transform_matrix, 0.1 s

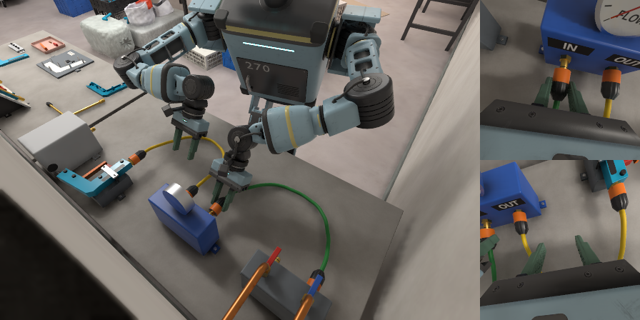R 502 -158 116, 49 -14 -86, -27 -96 0, 58. L 607 17 66, 58 -14 -80, -25 -97 -1, 31. Base. Camera 940 237 718, -59 -27 -76, -39 92 -3
right matrix: 0.826 -0.271 0.494 0.502 -0.231 -0.962 -0.142 -0.158 0.514 0.004 -0.858 0.116; gripper: 0.058
left matrix: 0.777 -0.251 0.577 0.607 -0.208 -0.968 -0.141 0.017 0.593 -0.010 -0.805 0.066; gripper: 0.031
base: 0.000 0.000 0.000

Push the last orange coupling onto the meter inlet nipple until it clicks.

right matrix: 0.826 -0.271 0.494 0.502 -0.231 -0.963 -0.142 -0.158 0.514 0.003 -0.858 0.116
left matrix: 0.777 -0.250 0.578 0.621 -0.207 -0.968 -0.141 0.014 0.595 -0.010 -0.804 0.067; gripper: 0.000
